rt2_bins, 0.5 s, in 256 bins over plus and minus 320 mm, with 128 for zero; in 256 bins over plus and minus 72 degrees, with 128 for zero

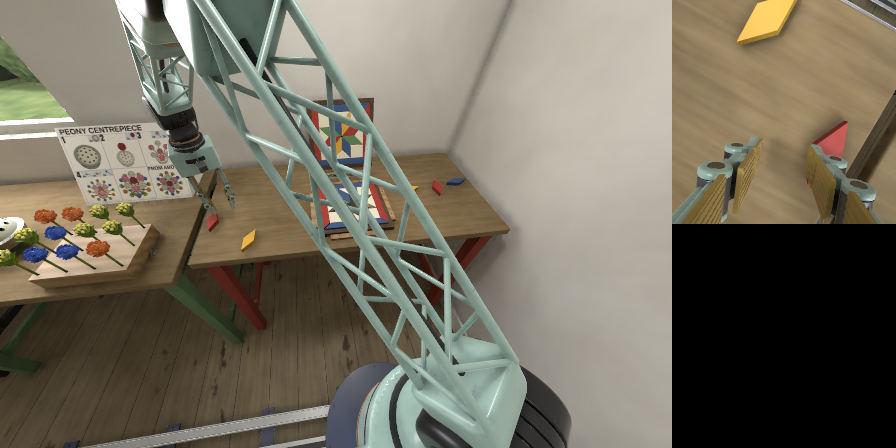R 725 542 77, 0 -2 -100, -35 94 -2, 52. Base. Camera 58 200 652, 66 -9 -75, -13 -99 0

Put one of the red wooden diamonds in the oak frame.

0 125 148 121 127 128 126 180 128 128 128
